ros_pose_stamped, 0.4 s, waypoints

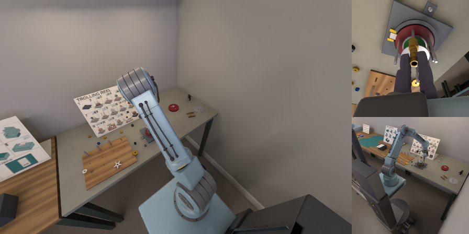R 580 -97 928, 0 0 -100, -82 -58 0, 10. Base. Camera 5 135 1512, 57 -44 -70, -61 -79 0
pose: {position: {x: 0.5804, y: -0.0966, z: 0.9278}, orientation: {x: -0.888, y: 0.459, z: 0.000, w: 0.001}}
gripper: {position: 0.0095}
base: {forward: 0.0000, left: 0.0000, turn_left: 0.000}

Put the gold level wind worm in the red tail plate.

pose: {position: {x: 0.5805, y: -0.0962, z: 0.9056}, orientation: {x: -0.888, y: 0.459, z: 0.000, w: 0.001}}
gripper: {position: 0.0001}
